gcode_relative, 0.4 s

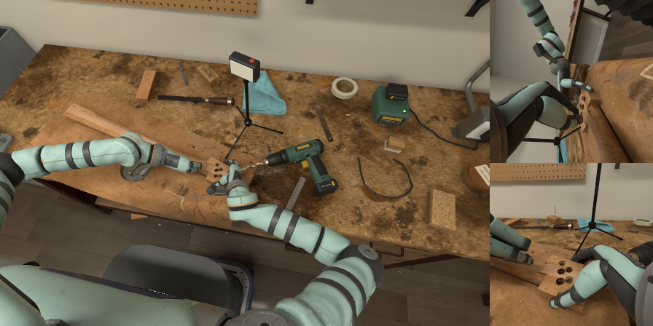R 423 -40 26, 16 69 -71, 97 -23 0, 68, tips 12 -2 105, 17 78 106, 3 78 106. L 415 27 66, 42 -34 -84, 23 94 -27, 0, tips 13 -29 105, 14 -46 106, 5 -36 59. Base. Camera 119 -211 750, 44 12 -89, 20 -98 -4

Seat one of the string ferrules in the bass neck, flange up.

T1 G91 G1 X0.0 Y0.0 Z0.0 A0.0 B0.0 C0.0 S52.6
T2 G91 G1 X1.8 Y-15.7 Z-1.0 A0.0 B-10.8 C-9.7 S0.0
